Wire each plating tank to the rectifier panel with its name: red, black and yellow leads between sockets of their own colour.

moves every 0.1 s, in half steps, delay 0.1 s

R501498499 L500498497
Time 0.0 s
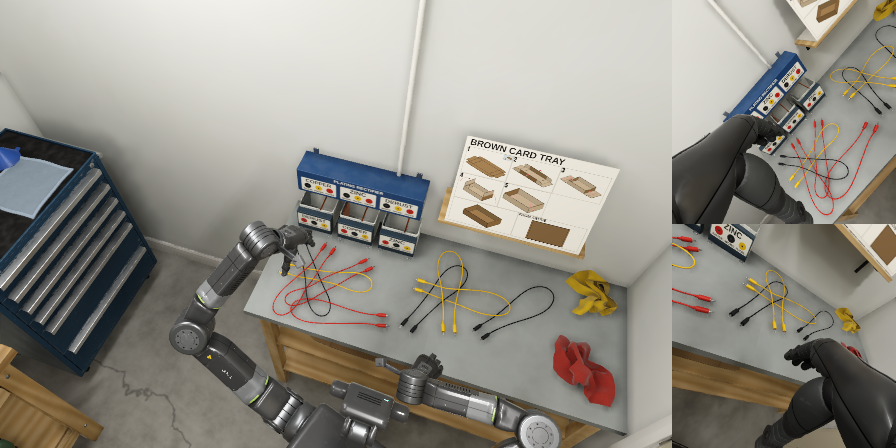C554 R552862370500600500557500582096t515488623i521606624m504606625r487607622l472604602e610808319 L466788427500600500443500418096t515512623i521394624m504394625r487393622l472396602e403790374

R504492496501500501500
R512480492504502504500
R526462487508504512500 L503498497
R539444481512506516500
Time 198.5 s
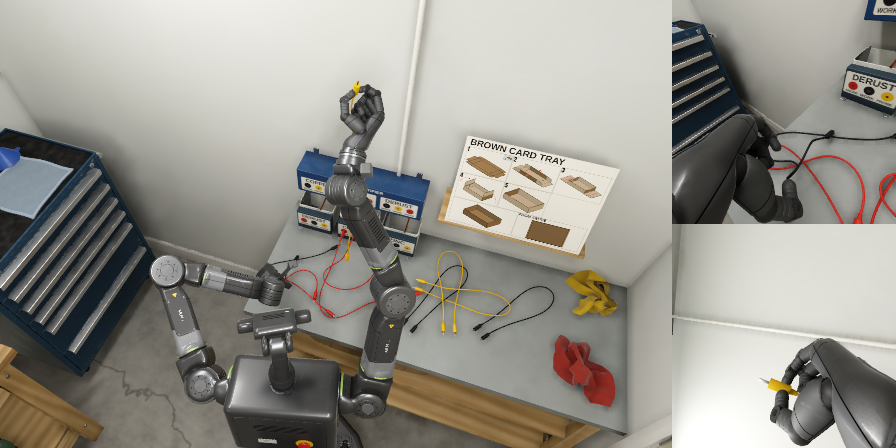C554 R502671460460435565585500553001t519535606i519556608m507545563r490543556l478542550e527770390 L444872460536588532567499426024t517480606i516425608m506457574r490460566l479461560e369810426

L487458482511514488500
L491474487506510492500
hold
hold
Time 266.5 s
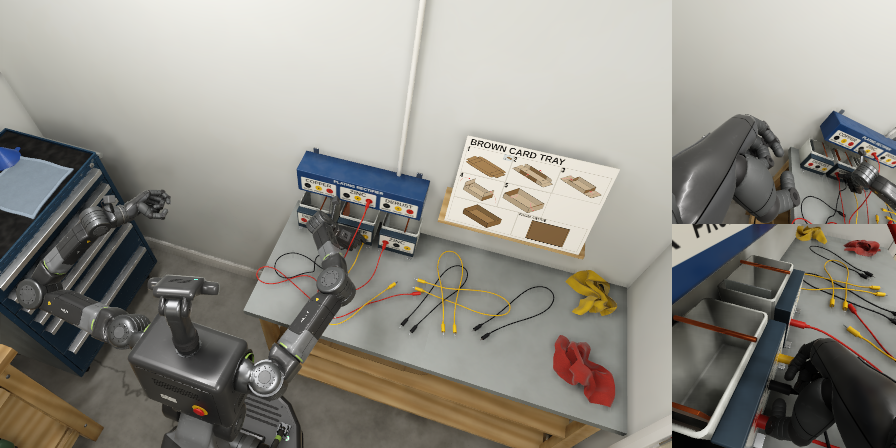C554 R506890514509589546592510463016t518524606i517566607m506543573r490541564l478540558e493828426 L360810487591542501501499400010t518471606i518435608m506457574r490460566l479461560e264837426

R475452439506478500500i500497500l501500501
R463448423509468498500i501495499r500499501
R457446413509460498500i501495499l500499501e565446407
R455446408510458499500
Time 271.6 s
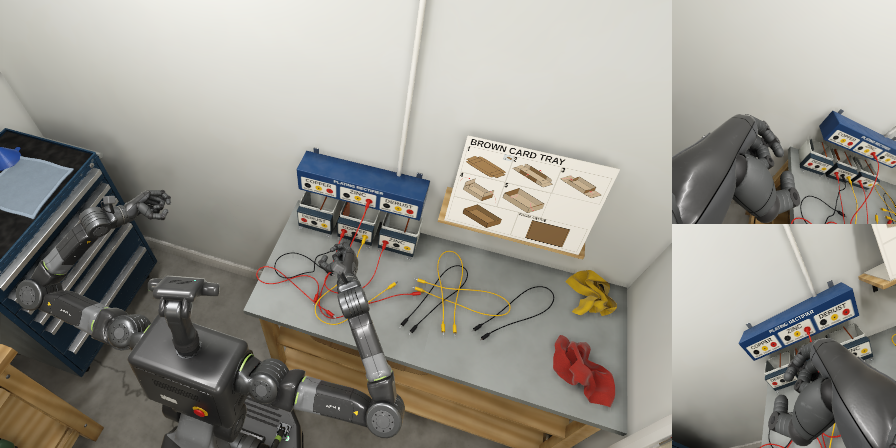C554 R484810444430542557563500578010t517529606i518564608m506543574r490540566l478539559e524836337 L360810487591542501501500400010t518471606i518435608m506457574r490460566l479461560e264837426

hold
B500496497
B501486489
B503472478
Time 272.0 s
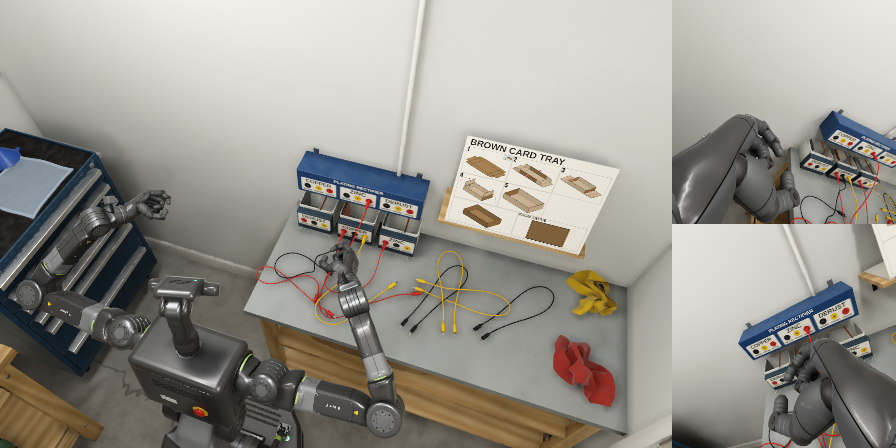C554 R485810444430542557563500578010t517529606i518564608m506543574r490540566l478539559e525836337 L361810487591542501501500400010t518471606i518435608m506457574r490460566l479461560e265837426

B504459467
B504448458
B504443454
B504442453
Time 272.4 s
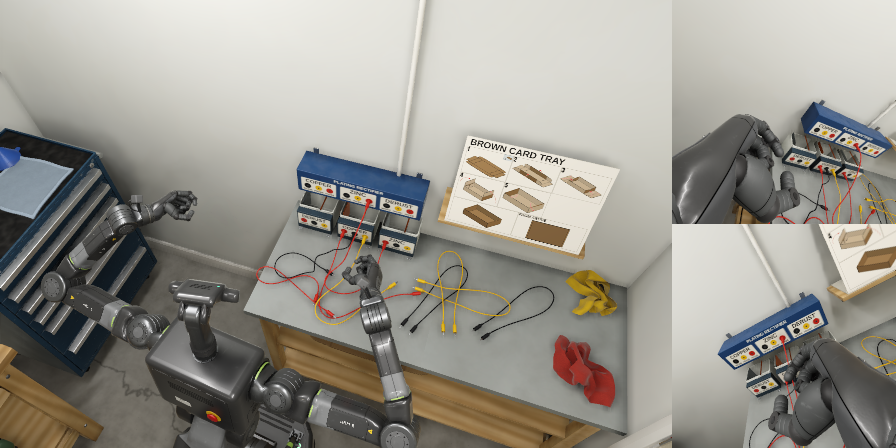C554 R507810432435542563570501572010t517529606i518564608m506543574r490540566l478539559e537837321 L387810485590542493492499400010t518471606i518435608m506457574r490460566l479461560e286837434

R492496500 B504445456
B503454462
B503466472
B502480483
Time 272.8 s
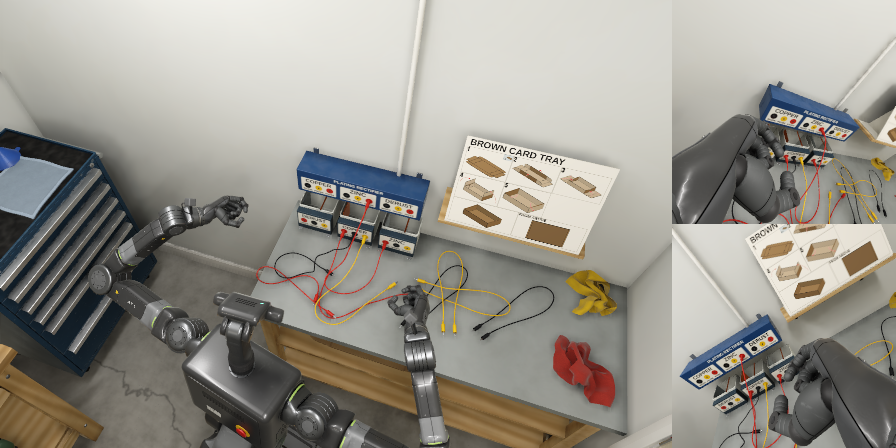C554 R537810409443542571578501562010t517529606i518564608m506543574r490540566l478539559e552836296 L425810477589543481480500402010t518471606i518435608m506457574r490460566l479461560e317837439

hold
hold
hold
hold
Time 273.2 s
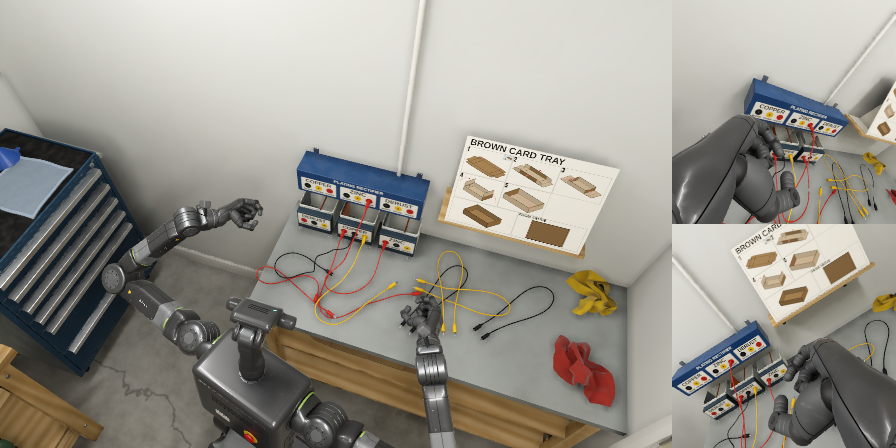C554 R542810404445542573580500560010t517529606i518564608m506543574r490540566l478539559e555836290 L432810475588542479477499403010t518471606i518435608m506457574r490460566l479461560e324837440

hold
hold
hold
hold
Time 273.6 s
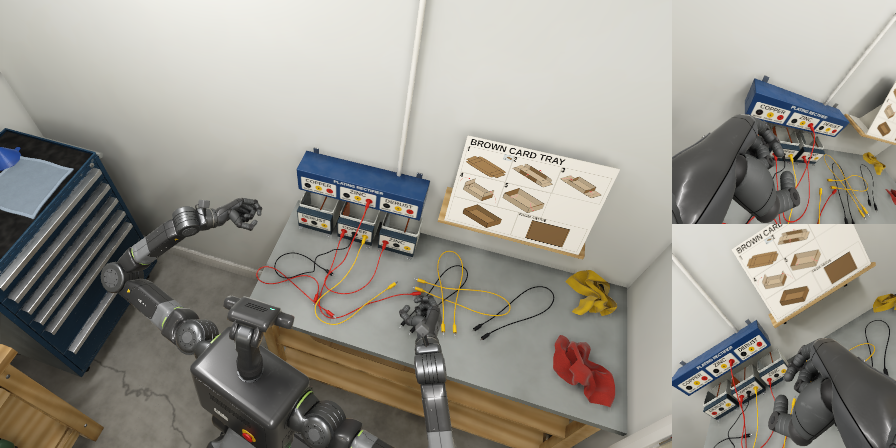C554 R542810404445542573580501560010t517529606i518564608m506543574r490540566l478539559e555836290 L433810475588542479477500403010t518471606i518435608m506457574r490460566l479461560e324837440

hold
hold
hold
L505510503500502503500
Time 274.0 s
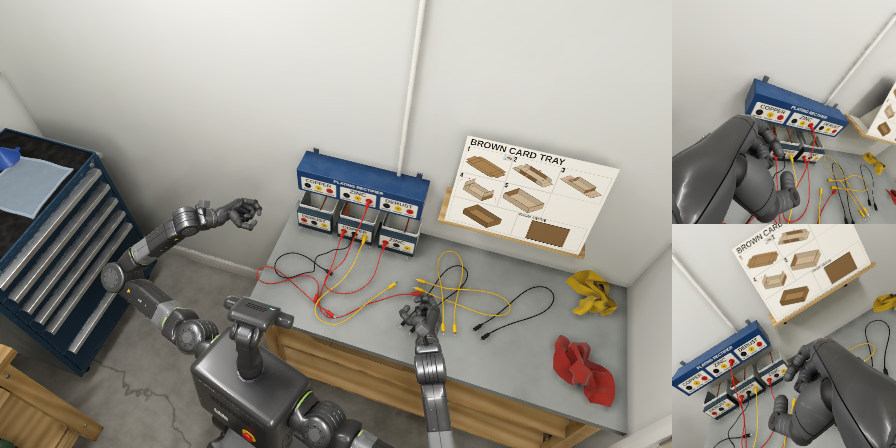C554 R542810404446542573580500560010t517529606i518564608m506543574r490540566l478539559e555836290 L432810475588542479477500403010t518471606i518435608m506457574r490460566l479461560e324837440

L511524506501502507500
L521548511502504511500
L530566516505508514500
L538590522506510522500
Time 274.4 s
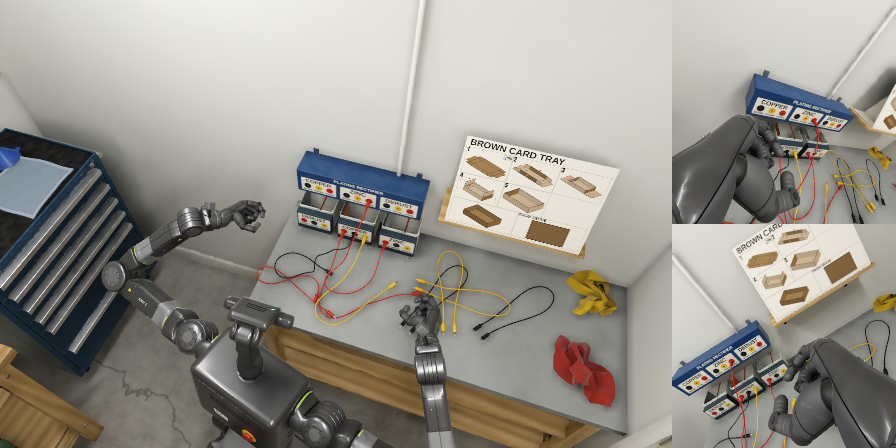C554 R542810404446542573580500560010t517529606i518564608m506543574r490540566l478539559e555836290 L435816477585547478475499403010t518471606i518435608m506457574r490460566l479461560e325837441

L545606527507512526500
L549616528508512527500
L552618528508512527500
L549614528511512528500
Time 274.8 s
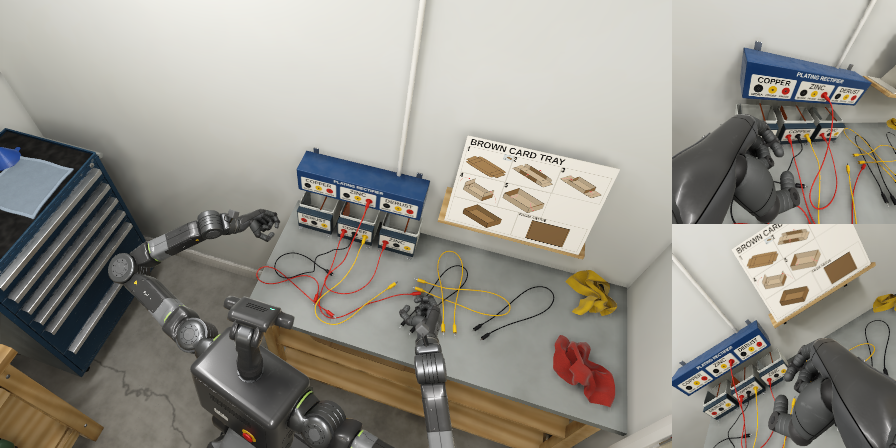C554 R542810404446542573580501560010t517529606i518564608m506543574r490540566l478539559e555836290 L443837481574562474467499406010t518471606i518435608m506457574r490460566l479461560e329836446

L548614527511512528500e542496543
L547612525511510525500e546494542
L547608525511510525500
L544604525512510522500
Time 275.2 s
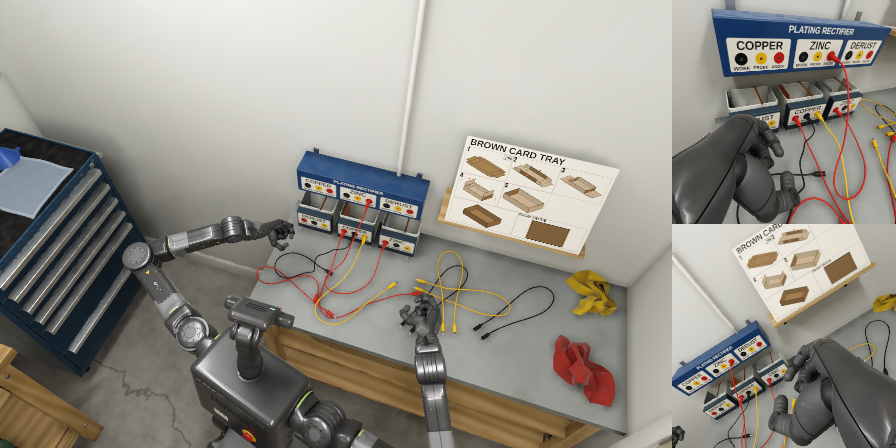C554 R542810404446542573580500560010t517529606i518564608m506543574r490540566l478539559e555836290 L453860486560575473460500409010t518471606i518435608m506457574r490460566l479461560e337835454

L541600522510510520500
L537594520510510518500
L530584519509508516500
L525576515508508512500
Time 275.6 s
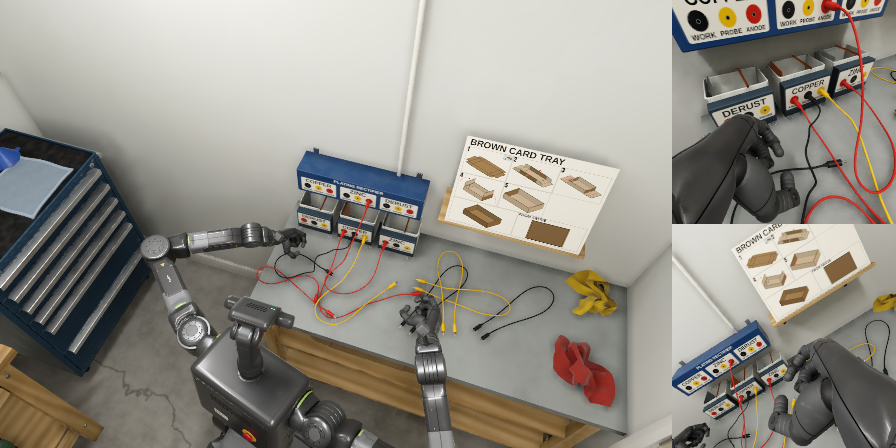C554 R543810404446542573580501560010t517529606i518564608m506543574r490540566l478539559e555836290 L460880491547585475453500412010t518471606i518435608m506457574r490460566l479461560e347837462

L520568514505508509500
L516562509503508506500e530512516
L514556509503506503500e525510513
L511548506501504501500
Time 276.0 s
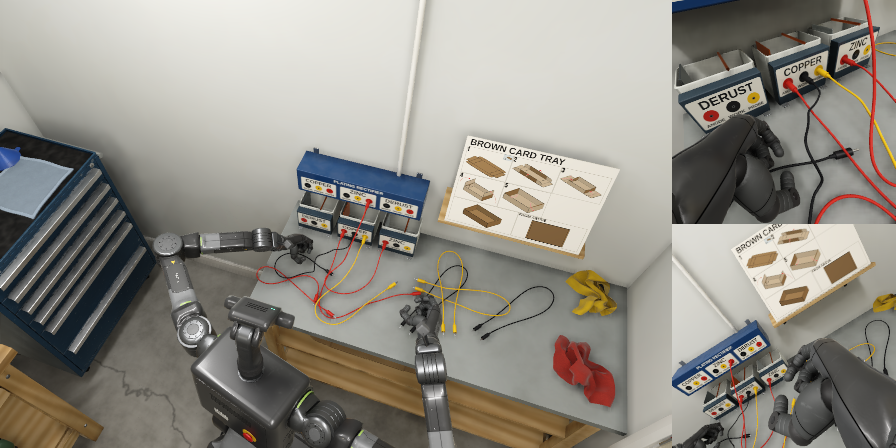C554 R543810404446542573580501560010t517529606i518564608m506543574r490540566l478539559e555836290 L464894493541588475448499415010t518471606i518435608m506457574r490460566l479461560e355840466

L507534505501504501500
L504518502
hold
hold
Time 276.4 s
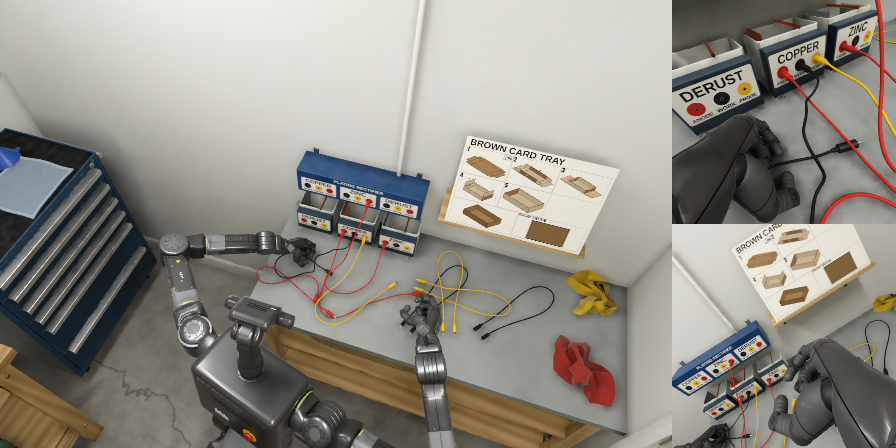C554 R543810404445542573580501560010t517529606i518564608m506543574r490540566l478539559e555837290 L465900494539588474446500416010t518471606i518435608m506457574r490460566l479461560e358842467

hold
hold
hold
L496496498
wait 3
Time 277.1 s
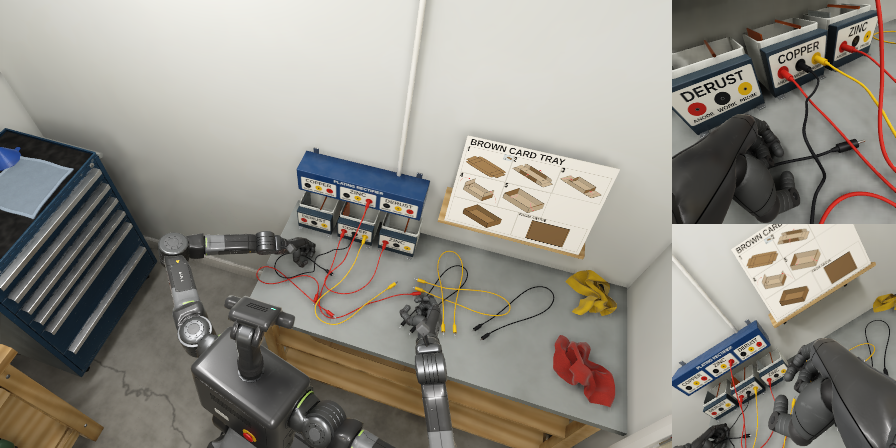C554 R543810404445542573580501560010t517529606i518564608m506543574r490540566l478539559e555836290 L465900494539588475446500416010t518471606i518435608m506457574r490460566l479461560e358842467

L507502496
L515506492
L523512490
L528512489
L528510486501500499500
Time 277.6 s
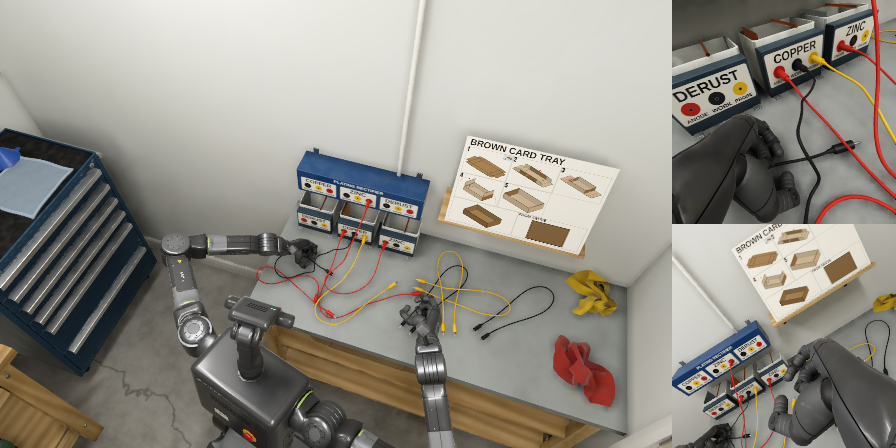C554 R543810404445542573580501560010t517529606i518564608m506543574r490540566l478539559e555836290 L468901493539588475446500416010t518471606i518435608m506457574r490460566l479461560e360843468

L526504482
L525502480
L525500480
L525498480
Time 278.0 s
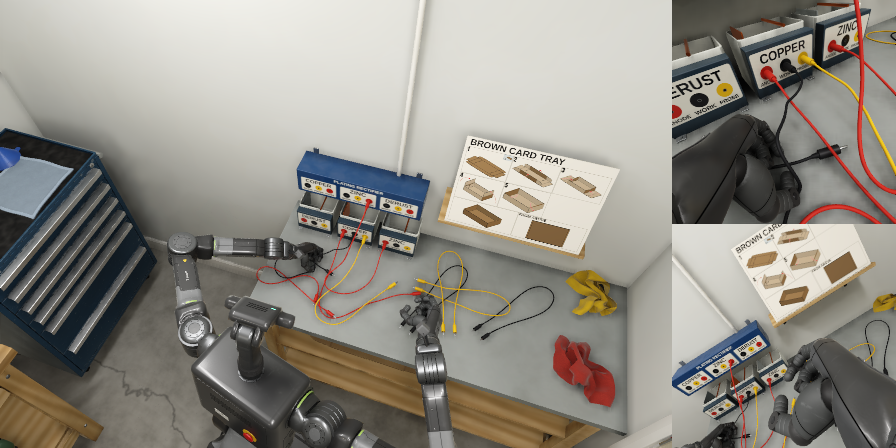C554 R543810404445542573580501560010t517529606i518564608m506543574r490540566l478539559e555836290 L473903490540588475446500416010t518471606i518435608m506457574r490460566l479461560e364845470

L525498480
L525498480
L522498480
L524498479
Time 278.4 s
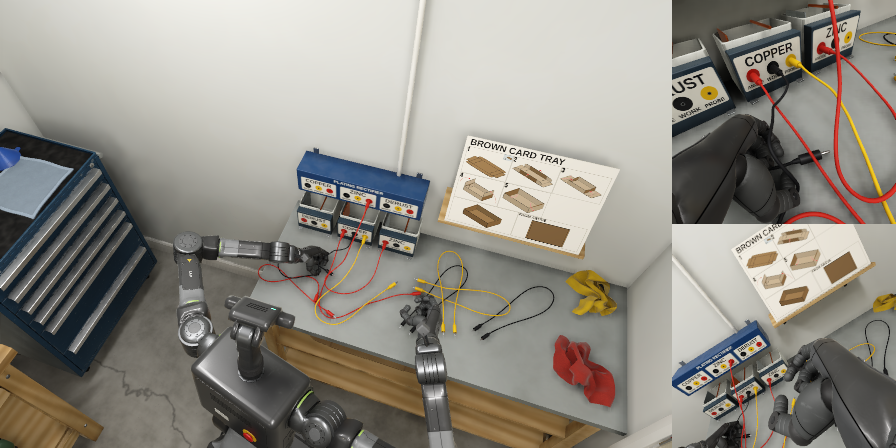C554 R543810404445542573580501560010t517529606i518564608m506543574r490540566l478539559e555836290 L478903487540588475446500416010t518471606i518435608m506457574r490460566l479461560e368846471

L522500480
L518502484
L512504489
L504504496t500499500
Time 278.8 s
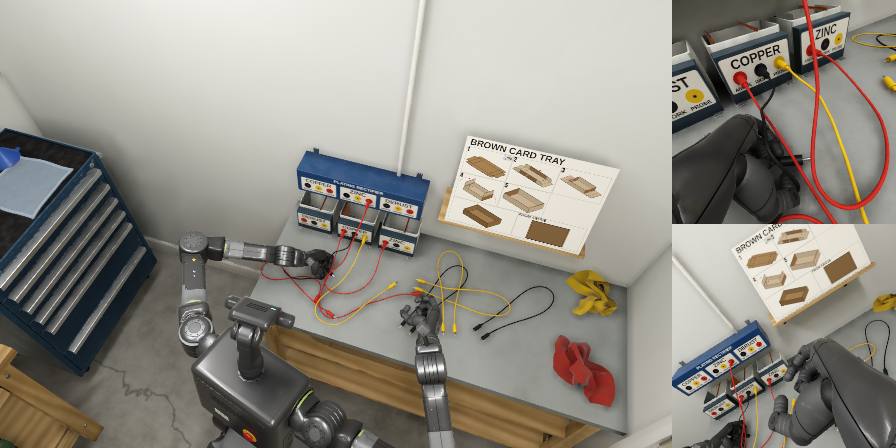C554 R543810404445542573580501560010t517529606i518564608m506543574r490540566l478539559e555836290 L483903483540588475446500416010t518471606i518435608m506457574r490460566l479461560e372847472

hold
hold
hold
Lt500495500i501505500
hold
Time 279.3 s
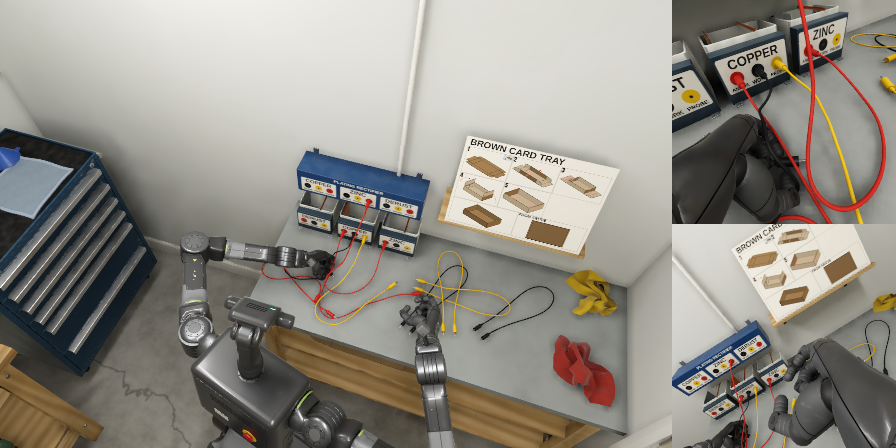C554 R543810404445542573580501560010t517529606i518564608m506543574r490540566l478539559e555836290 L484903482540588475446500416010t518471606i518435608m506457574r490460566l479461560e373847472

hold
Li500505500
Li500505500
Lt499501500i500501500
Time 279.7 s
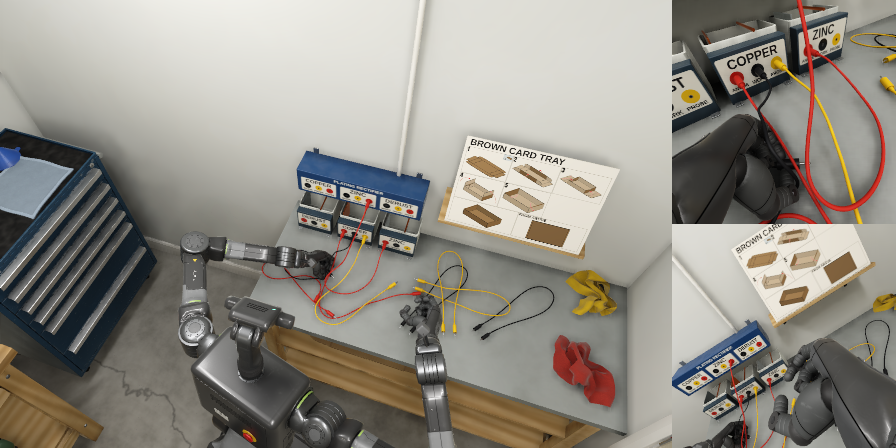C554 R543810404445542573580501560010t517529606i518564608m506543574r490540566l478539559e555837290 L484903482540588475446500416004t518467607i518441608m506457574r490460566l479461560e373847472

Lt500496498i501505498m500500499r500500498l500500499
Lt500491495i502509495m500500497r500500497l500500497
Lt500488494i502512493
Lt501488494i502511494m500500497r500500497l501500497
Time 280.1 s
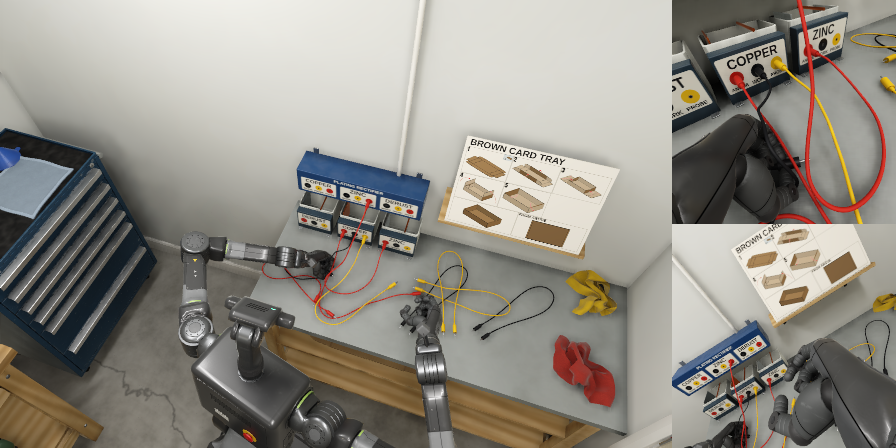C554 R543810404445542573580501560010t517529606i518564608m506543574r490540566l478539559e555837290 L484904482540588475446500416001t518466606i519443607m506457572r490460564l479460558e373847472

L494498503m500500497r500500497l501499498
L488494505m500500497r500500497l501499498
L475492511500498500500t500490496i502509496m500500497r500500497l500500498e480484496
L459492520499496499500t499494498i501506498m500500497r500500497l500500498e465486491
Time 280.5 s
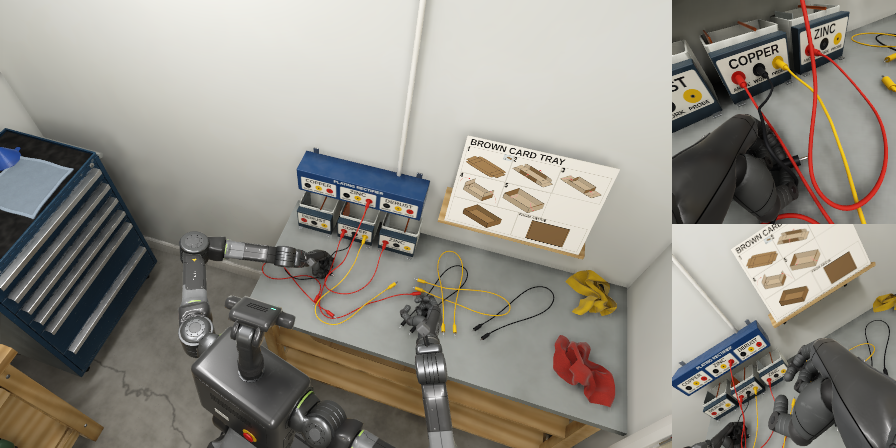C554 R543810404445542573580501560010t517529606i518564608m506543574r490540566l478539559e555837290 L483903483540588475446500416000t519466606i519444607m507457568r490460561l479460555e372847472

L447492528499496499500t499495498i500505498m500500497l500500498
L442496531499496499500m500500497r500499497l500499498
L442496531500496500500t500494497i501506497l500499498
L442498531500494500500m500499498
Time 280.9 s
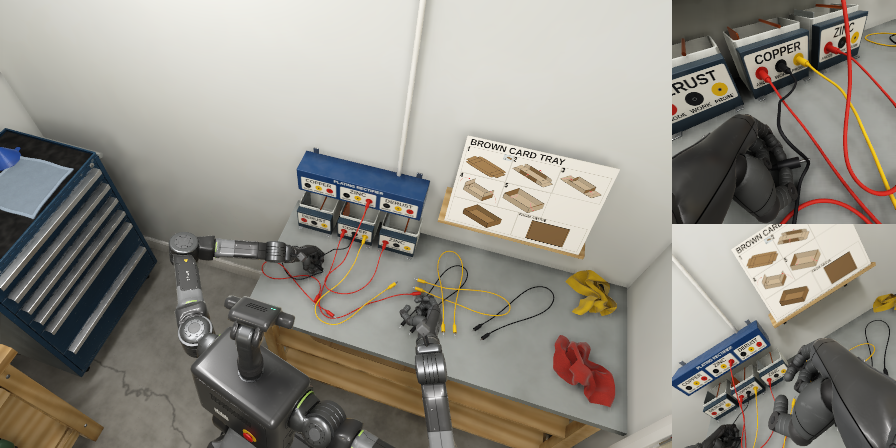C554 R543810404445542573580501560010t517529606i518564608m506543574r490540566l478539559e555836290 L473902488541588475449500414001t518466607i518443608m507457565r490460558l479459553e365845470

L443496529499494499500
L443496529499494499500m500499499r499498499l500499499
L443484527497490497500
L445468517497482494500
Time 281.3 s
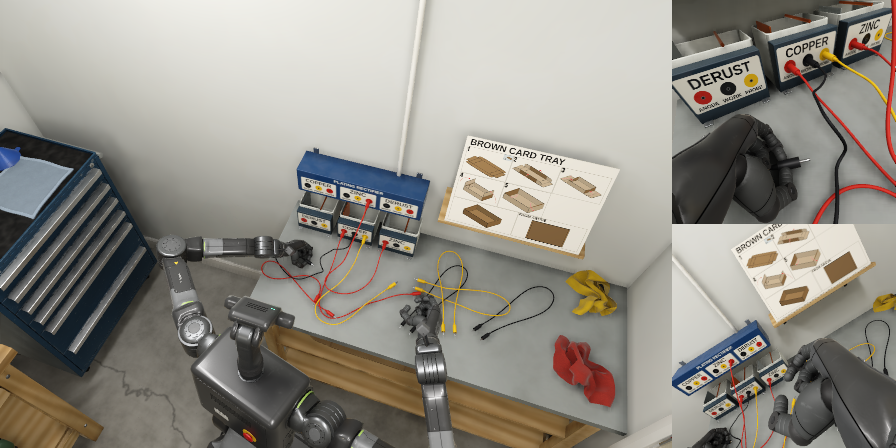C554 R543810404445542573580501560010t517529606i518564608m506543574r490540566l478539559e555836290 L462902494542587477452500412002t518466607i519443608m507456563r490458556l478458551e356844466

L452448506498472491500
L458436495496464490500
L464422487496458487500
L467414478495454486500
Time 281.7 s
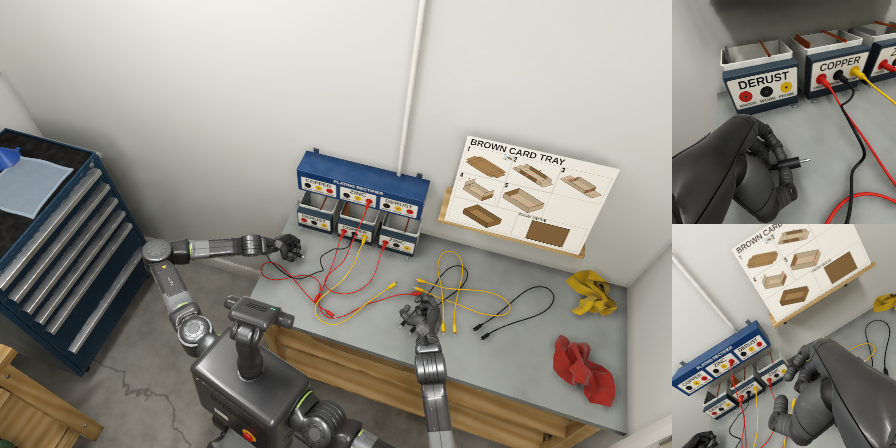C554 R542810404445542573580501560010t517529606i518564608m506543574r490540566l478539559e555836290 L453892496552584484470500404002t518466607i519443608m507456563r490458556l478458551e346843461

L473412473498452486500t501493497i501507497r500499500e477480483
L479418473498454486500t501491496i501508496
L486434478501462489500t501490495i502509495
L491454484500472492500t501489494i502510494
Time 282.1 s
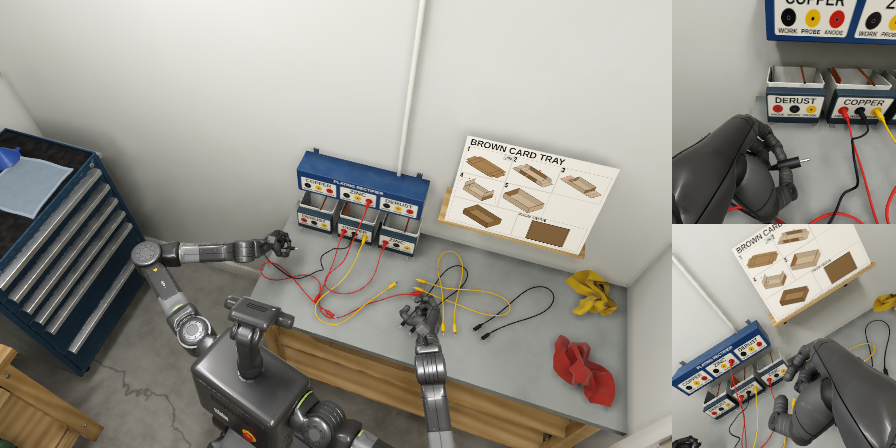C554 R542810404445542573580501560010t517529606i518564608m506543574r490540566l478539559e555837290 L449876492562578501501500400002t518466607i519443608m507456563r490457556l478458551e341840457

L493472490500484494500t501488494i502511494
Lt500492496i500508496m500499499
L499496499500498500500t500494497i499505497
hold
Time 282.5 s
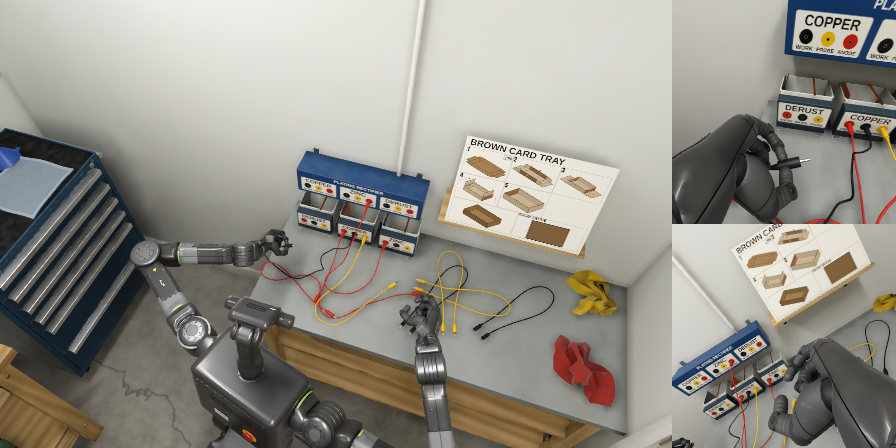C554 R542810404445542573580501560010t517529606i518564608m506543574r490540566l478539559e555836290 L448871490564576507511500401002t518466607i519444608m507455563r490457556l478458551e341839457

Lt501494497
L500498500t501493497i501507497
L501494504499494501500t501492496i502508496
L504486507497486503500t501491496
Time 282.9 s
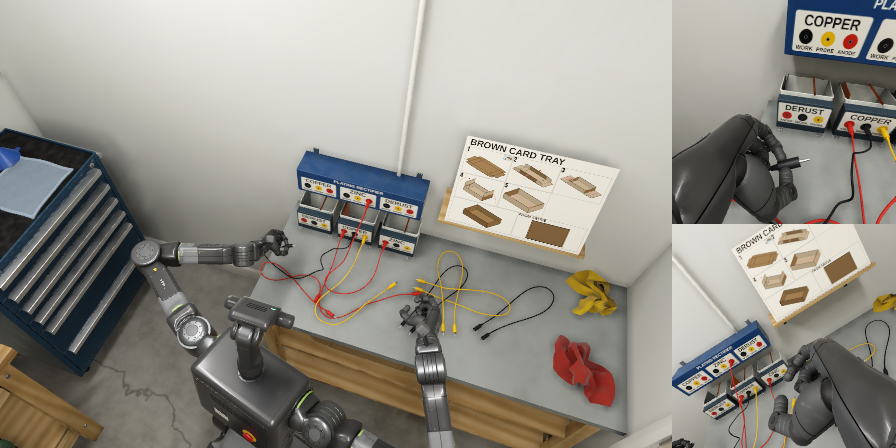C554 R542810404445542573580501560010t517529606i518564608m506543574r490540566l478539559e555836290 L448871490564577508512500401002t518466607i518443608m507455562r490457556l478458551e341838458

L506476513497474505500
L508468517497464505500
L511460525495454507500
L513454529494446508500
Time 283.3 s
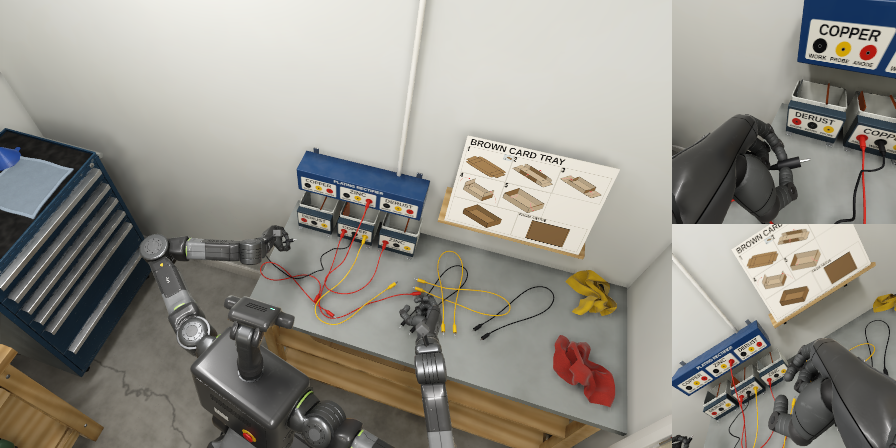C554 R542810404446542573580501560010t517529606i518564608m506543574r490540566l478539559e555836290 L449866494559579518530499405002t518466607i520444608m507455562r490457556l478458551e348836462

L514450530491442508500t501489495i501510495
L515450529491442508500t501488493i501511494e603450531
L515450529490442507500t501486492i501513493e601438520
L513450529490442507500t501487493i501511494e596426508
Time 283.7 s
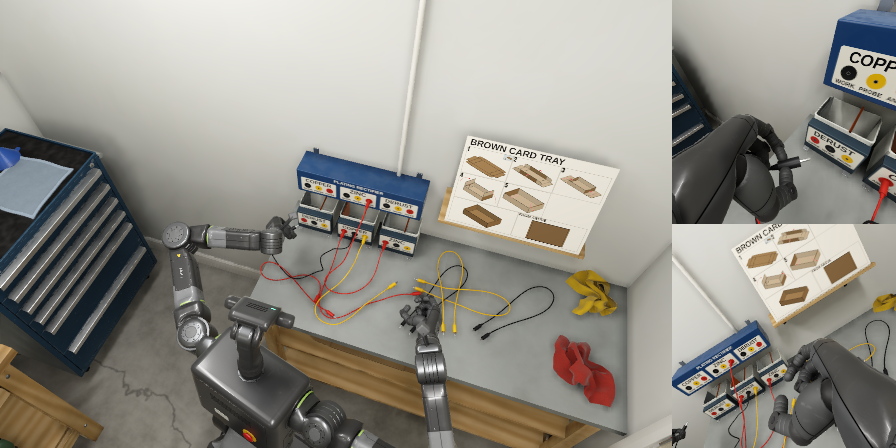C554 R543810404446542573580501560010t517529606i518564608m506543574r490540566l478539559e555836290 L451857500545583533563496423002t518466607i519444608m507455562r490457556l478458551e366829470

L511450530490440507500t501491495i501508496r500500499e594424497
L512448532488442505500e590426489
L515452538489442502500e590434484
L517456546489444502500e595438477
